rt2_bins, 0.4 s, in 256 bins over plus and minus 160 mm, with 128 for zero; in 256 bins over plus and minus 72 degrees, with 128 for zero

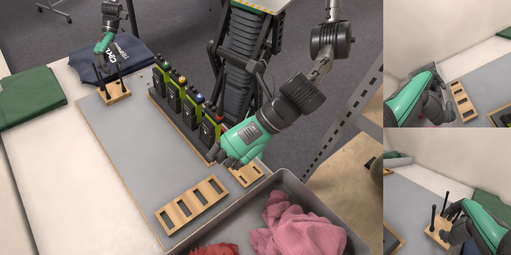R 445 -309 124, 7 42 -90, 100 -6 4, 29, tips 15 25 124, 24 69 126, 7 69 126, -10 40 66, -21 39 59. L 584 293 272, -7 -26 -96, -96 27 0, 18, tips 17 -24 107, 17 -70 108, 6 -43 74, -10 -40 66, -22 -39 60. Base. Camera 888 441 786, -48 -39 -79, -63 78 0

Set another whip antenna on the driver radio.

0 133 152 92 128 128 130 179 128 128 128 128 128 128 128 128 128 128 128 128 128 128 128 128 128 128 128 128 128 206 128 128 128 128 128 128 128 128 128 128 128 128 128 128 128 128 128 128
